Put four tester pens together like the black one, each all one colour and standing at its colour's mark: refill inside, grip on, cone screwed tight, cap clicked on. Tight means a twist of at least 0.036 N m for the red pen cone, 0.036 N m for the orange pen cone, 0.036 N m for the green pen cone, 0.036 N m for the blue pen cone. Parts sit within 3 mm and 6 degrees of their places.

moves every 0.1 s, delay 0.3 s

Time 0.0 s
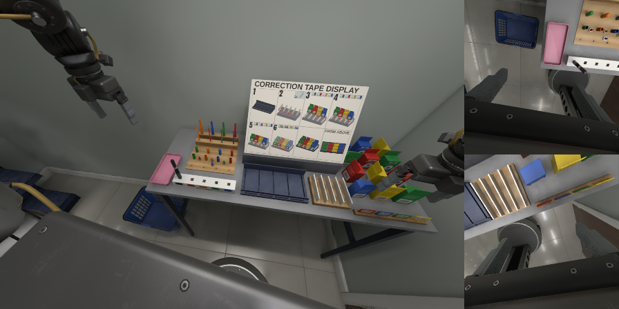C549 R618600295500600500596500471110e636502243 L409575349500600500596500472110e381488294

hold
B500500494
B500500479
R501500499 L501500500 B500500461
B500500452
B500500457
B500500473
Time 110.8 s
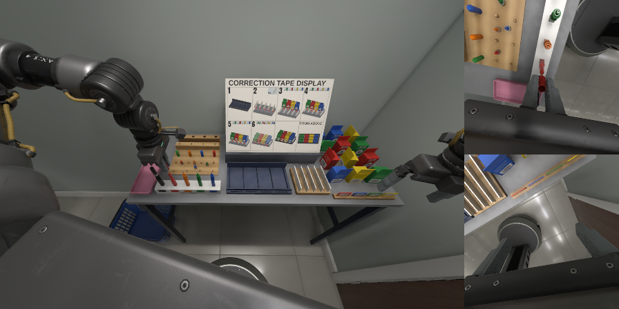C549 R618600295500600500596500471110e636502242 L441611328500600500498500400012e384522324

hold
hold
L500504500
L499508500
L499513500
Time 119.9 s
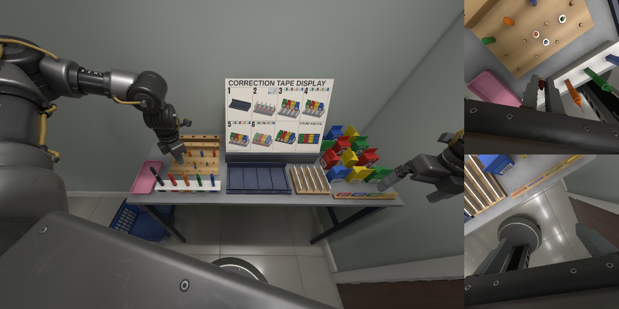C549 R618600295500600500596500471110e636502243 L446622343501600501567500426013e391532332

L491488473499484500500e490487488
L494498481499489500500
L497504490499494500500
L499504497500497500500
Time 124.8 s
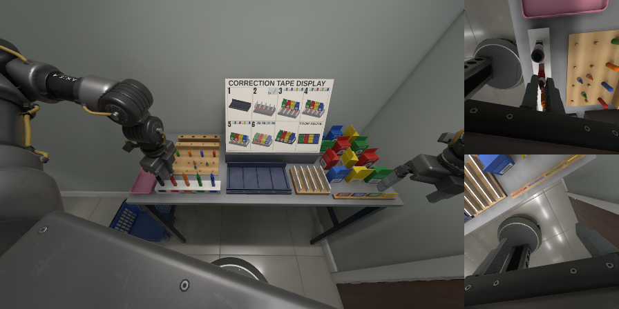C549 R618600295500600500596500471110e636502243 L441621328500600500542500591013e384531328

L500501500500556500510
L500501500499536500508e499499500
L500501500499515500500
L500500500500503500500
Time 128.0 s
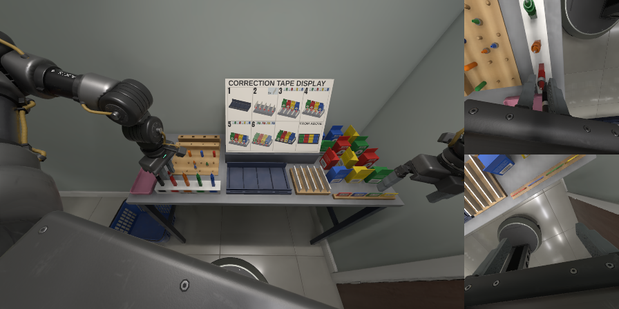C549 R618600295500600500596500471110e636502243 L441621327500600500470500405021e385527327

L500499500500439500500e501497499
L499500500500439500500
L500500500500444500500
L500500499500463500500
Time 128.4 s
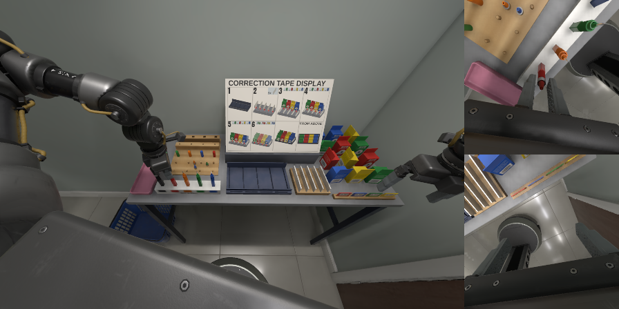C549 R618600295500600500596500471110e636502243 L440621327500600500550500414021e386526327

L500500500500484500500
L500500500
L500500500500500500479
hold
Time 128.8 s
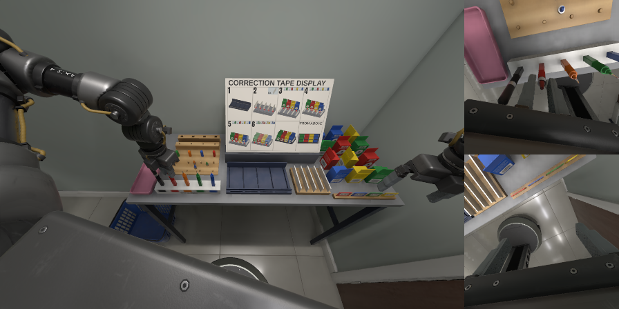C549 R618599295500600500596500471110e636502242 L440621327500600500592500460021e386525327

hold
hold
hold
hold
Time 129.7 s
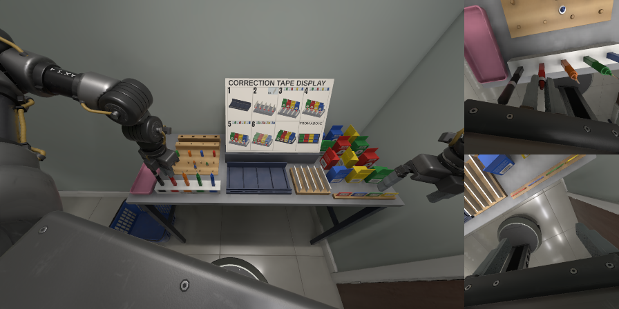C549 R618600295500600500596500471110e636502243 L440621327500600500588500453012e386525327

L500500499500561500500
L500500499500560500500e501502500
L500500500500560500500
L500500500499561500500
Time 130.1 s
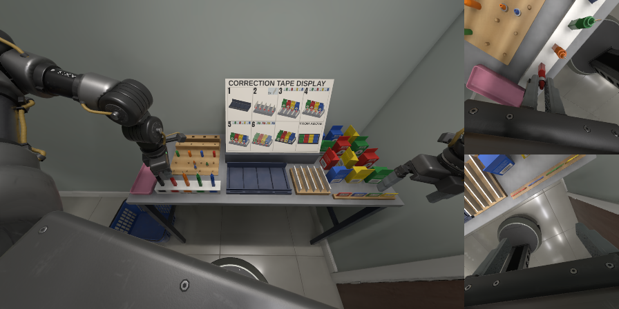C549 R618600295500600500596500471110e636502243 L440621328500600500526500403012e386526327

L500500500500560500500e500501500
L500500499500560500500
L500500499500560500500
L500500499500560500500e500501500
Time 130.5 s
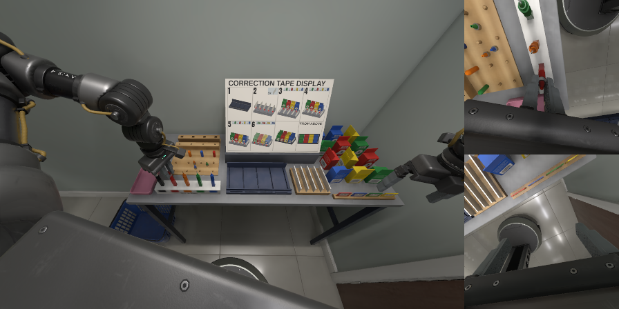C549 R618600295500600500596500471110e636502243 L440621328500600500446500416012e385527327

L500500500500561500500
L500500500500561500500
L500500500500560500500
L500500500500560500500e500500500
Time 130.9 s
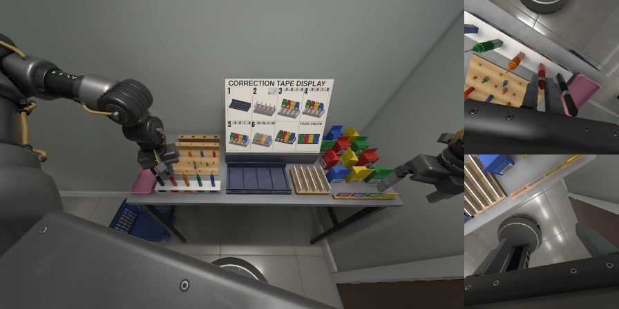C549 R618600295500600500596500471110e636502243 L440622327500600500402500483012e385528327

L500500500500561500500
L500500499500561500500
L500500499500560500500e498501500
L500500500500560500500
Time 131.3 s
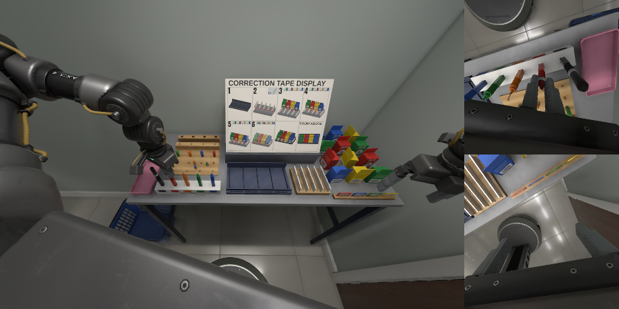C549 R618600295500600500596500471110e636502243 L441621327500600500420500561012e385528327

L500500500499561500500
L500500500499560500500e498502500
L500500499500560500500
L500500499500561500500
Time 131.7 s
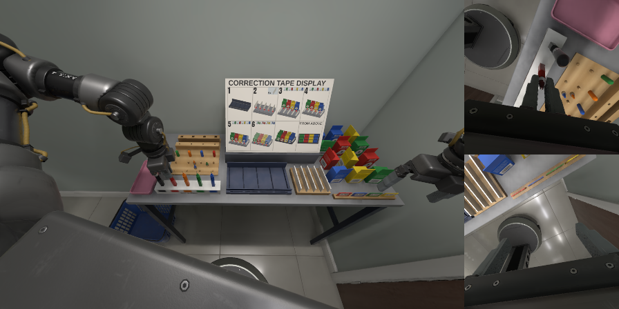C549 R618600295500600500596500471110e636502242 L440621327500600500491499600012e385528327

L500500499500560500500e499501500
L500500500499560500500
L500500500499556500510
L500500500500537500509
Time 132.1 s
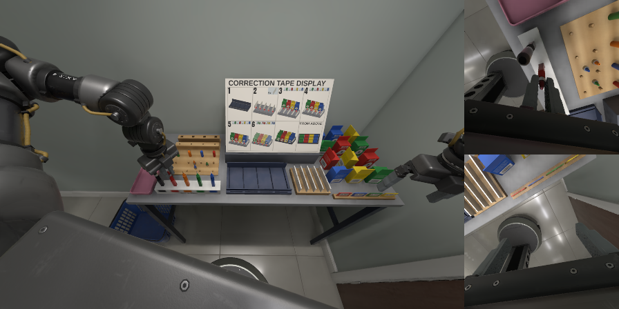C549 R618600295500600500596500471110e636502243 L441621327500600501568500574012e385530328

L500500500500516500500
L500500500500503500500
hold
hold
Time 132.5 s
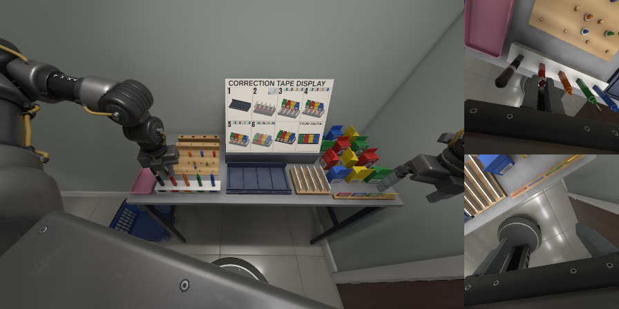C549 R618600295500600500596500471110e636502243 L441622327500600500599500511014e384531328

L500499500500477500500e501495499
L500499500500454500500
L500499499500440500500
L500500499500439500500e500498500
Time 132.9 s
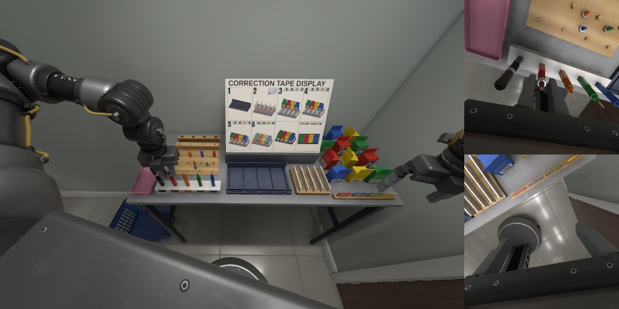C549 R618600295500600500596500471110e636502243 L440622327500600500600500509021e384531328

L499500500500440500500
L500500501500440500500
L500500500500440500500e500497500
L500500499500440500500
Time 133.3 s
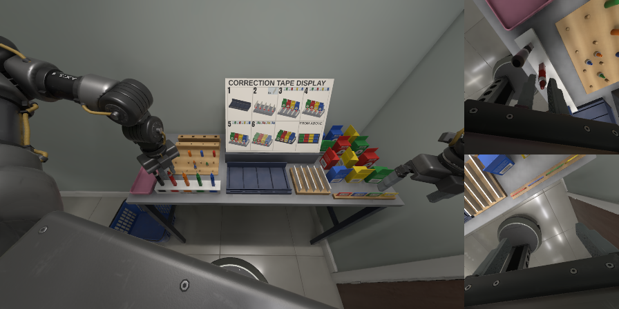C549 R618600295500600500596500471110e636502243 L440621327500600500563500578021e385529327

L500499500500440500500
L500500500500439500500e499497499
L500500500500440500500
L500500500500440500500
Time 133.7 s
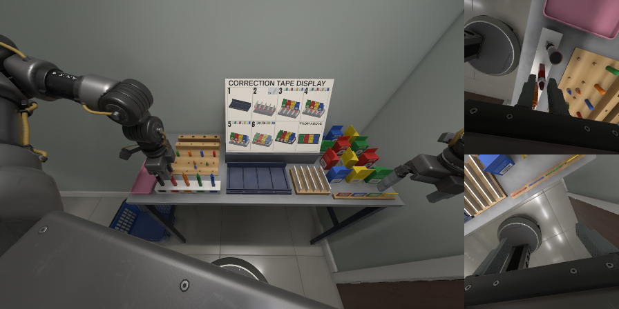C549 R618600295500600500596500471110e636502243 L440621327500600500485500599021e385529327

L500499500500440500500
L500500500500440500500e501497500
L500500499500440500500
L500500500500440500500
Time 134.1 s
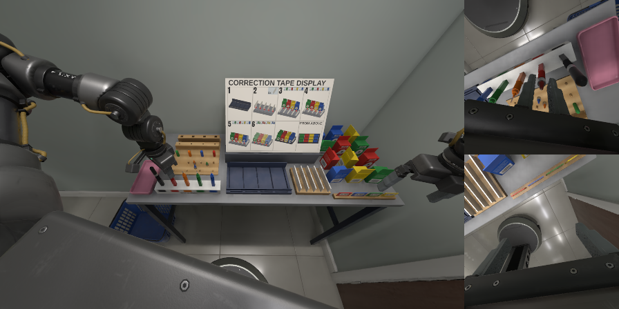C549 R618599295500600500596500471110e636502242 L440621327500600500417500556021e385528327

L500500500500440500500e503498500
L500500500500439500500
L500499500500440500500
L500500499500440500500e501498500
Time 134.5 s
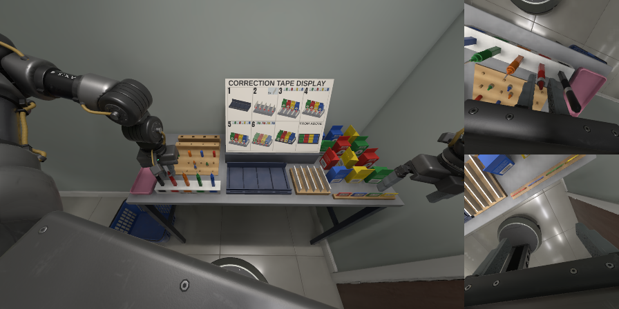C549 R618600295500600500596500471110e636502243 L440621327500600500403500477021e385528327

L500500500500440500500
L500500500500440500500
L500499500499439500500e501496499
L500500500499440500500
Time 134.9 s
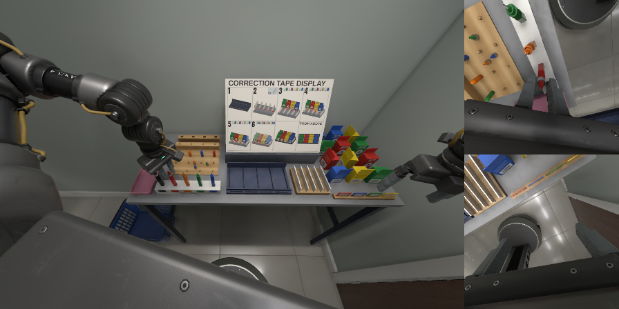C549 R618600295500600500596500471110e636502243 L440621327500600500451500413021e385527327

L500500500500439500500
L500500500500440500500
L500500500500440500500e501497500
L500500500500443500500
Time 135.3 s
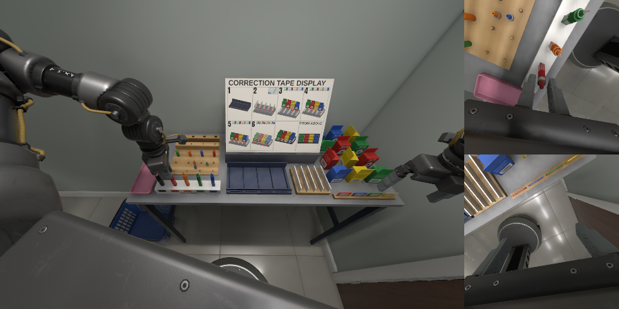C549 R618600295500600500596500471110e636502243 L440621328500600500531500405021e386525327

L500499500500463500500
L500499499500484500500
hold
L500500500500500500479
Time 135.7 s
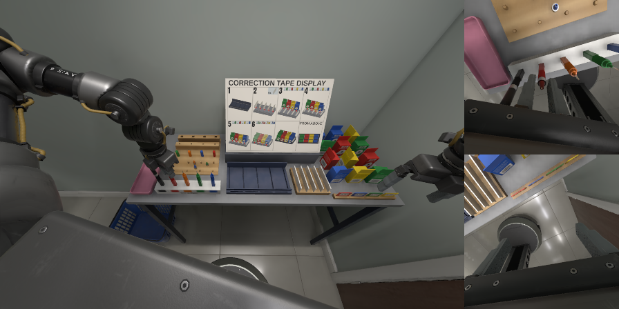C549 R618600295500600500596500471110e636502242 L440621328500600500589500455021e386525327

hold
hold
hold
hold
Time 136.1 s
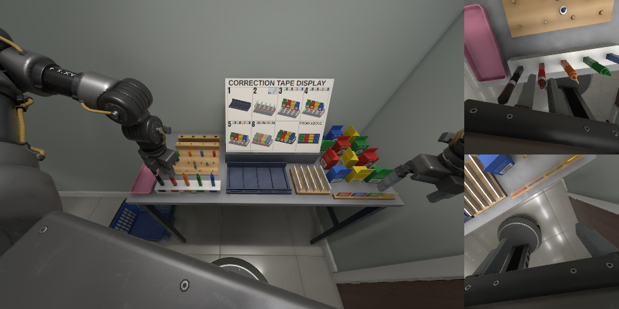C549 R618600295500600500596500471110e636502243 L440621328500600500592500461021e386525327

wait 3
L500500499500523500500
L500500499500546500500e499500500
L500500500500559500500
L500500500500559500500
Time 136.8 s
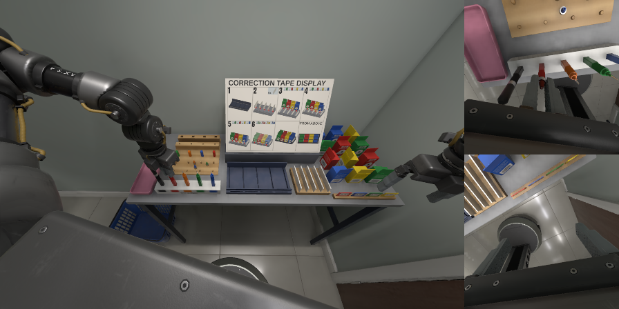C549 R618600295500600500596500471110e636502243 L440621328500600500592500461012e386525327

L500500500500560500500e499502500
L500500500500560500500
L500500500499561500500
L500500499500561500500e499500499
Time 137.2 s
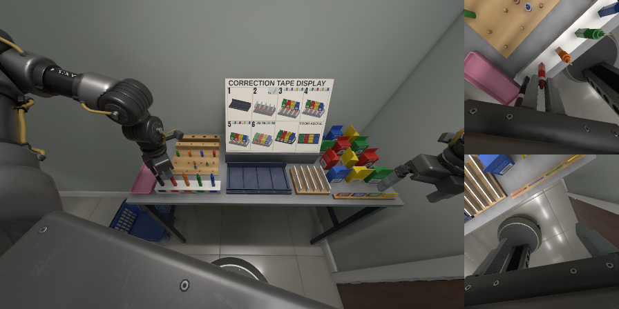C549 R618600295500600500596500471110e636502243 L440621327500600500545500411012e386526327

L500500499500560500500
L500500499500560500500
L500500500499560500500
L500500500499560500500e499500500
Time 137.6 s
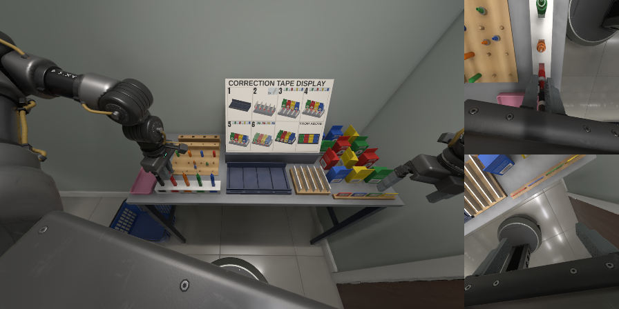C549 R618600295500600500596500471110e636502243 L440621327500600500465500406012e385526327

L500500499500560500500
L500500499500560500500
L500500499500561500500
L500500500500560500500e499500500
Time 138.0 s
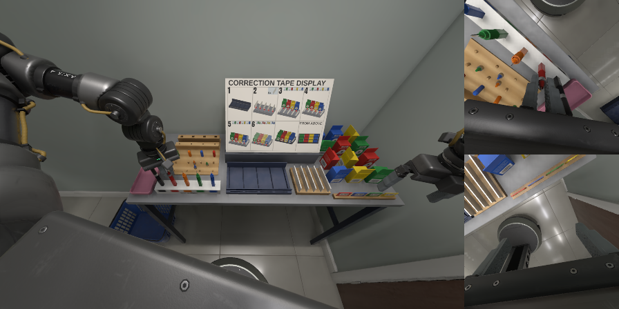C549 R618600295500600500596500471110e636502242 L440621327500600500407500463012e385527327

L500500500500560500500
L500500500500560500500
L500500500500560500500e498501500
L500500500500561500500
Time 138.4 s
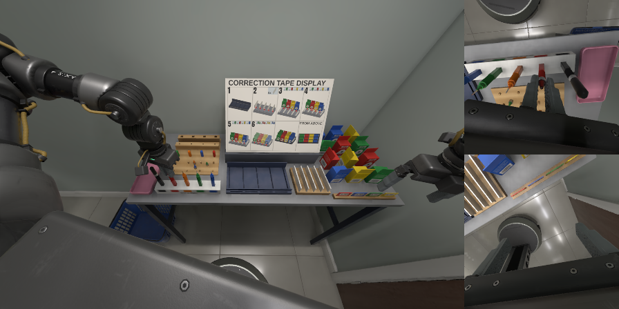C549 R618600295500600500596500471110e636502242 L441621327500600500410500543012e385528327

L500500500500560500500
L500500500500560500500e498502500
L500500500500560499500
L500500500500560499500
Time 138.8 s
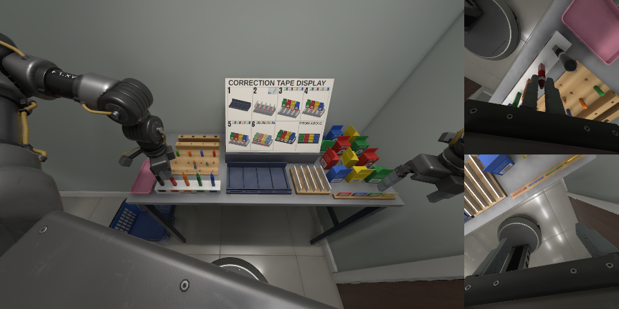C549 R618599295500600500596500471110e636501242 L440621327499600500471500596012e385528327

L500500499500560500500e500501500
L500500500500560500500
L500500500500560501500
L500500500499556500510e500501500
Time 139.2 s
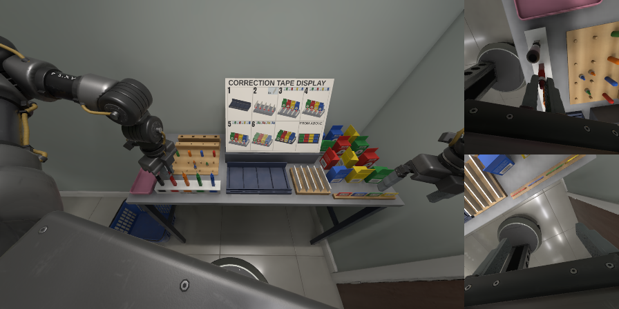C549 R618599295500600500596500471110e636502242 L440621327500600500551500586012e384530327

L500500500500537500509
L500500500500516500500
L500500499
hold
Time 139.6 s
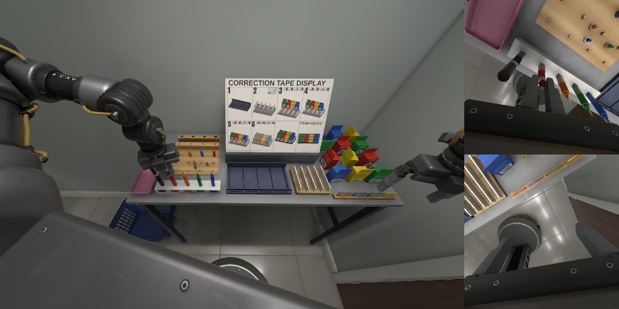C549 R618600295500600500596500471110e636502243 L440621327500600500598500522012e384530327

hold
hold
L500500500500478500500
L500500500500457500500
L500500500500446500500e501498500
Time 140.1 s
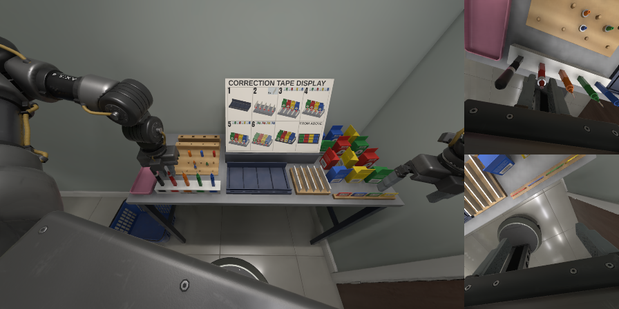C549 R618600295500600500596500471110e636502243 L441621327500600500600500508021e384530327

L499500500500445500500
L500500500500445500500
L500500500500444500500e501497500
L500500500500445500500
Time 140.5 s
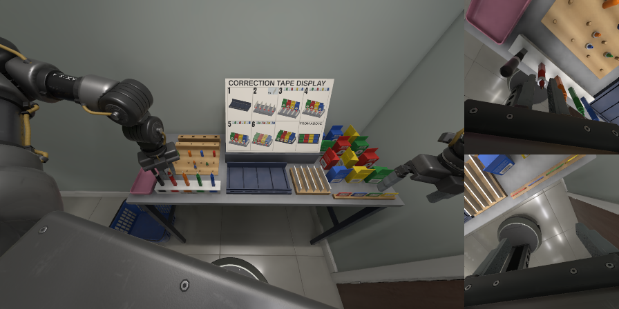C549 R618600295500600500596500471110e636502243 L441621327500600500586500552021e385530327

L500500500500445500500
L500500500500445500500e500498500
L500500500500445500500
L500500500500444500500
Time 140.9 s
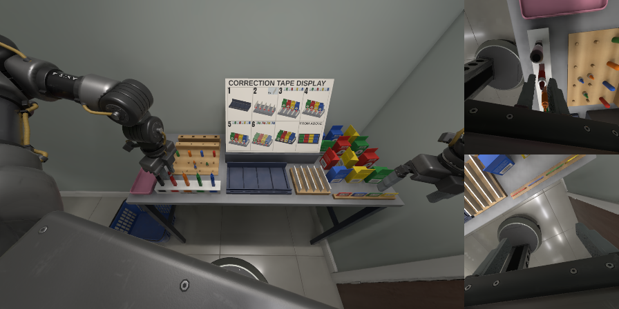C549 R618600295500600500596500471110e636502243 L440621327500600500526500596021e385529327

L500500499500444500500e499497499
L500500500500444500500
L500500500500445500500
L500500500500445500500
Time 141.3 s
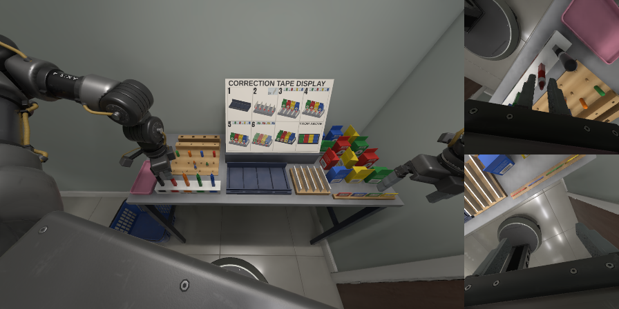C549 R618600295500600500596500471110e636502243 L440622327500600500453500588021e385529328

L500500500500448500500e501497500
L500500500500466500500
L500500500500486500500
hold
